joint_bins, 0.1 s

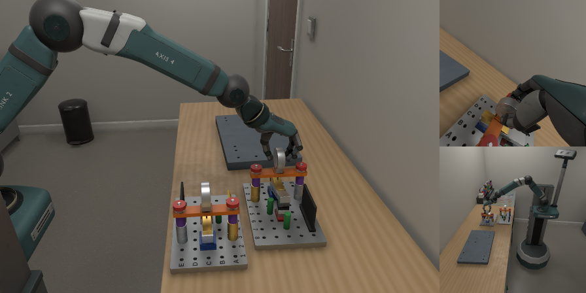R joints 79 35 87 16 13, 216 -660 157, 15 -6 -99, 2 -100 6, 29, tips 15 25 124, 21 68 125, 4 69 125. Torso joints 620. Base. Camera -560 -473 596, 89 -4 -46, -5 -100 -2

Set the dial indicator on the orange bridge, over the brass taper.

128 127 128 130 128 78 128 128 128 128 128 128 128 128 128 128 128 128 128
